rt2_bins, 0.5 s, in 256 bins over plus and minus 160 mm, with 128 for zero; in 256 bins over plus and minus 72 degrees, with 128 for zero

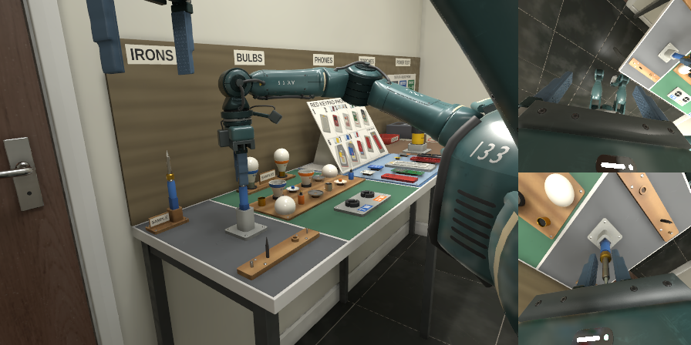R 539 -172 132, 0 0 -100, -61 79 0, 27. L 471 156 364, 0 0 -100, 0 -100 0, 110. Base. Camera 205 471 331, 40 -88 -25, -92 -40 -6

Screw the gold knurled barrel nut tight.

0 128 128 128 128 128 227 192 128 128 128 128 128 128 0 128 128 128
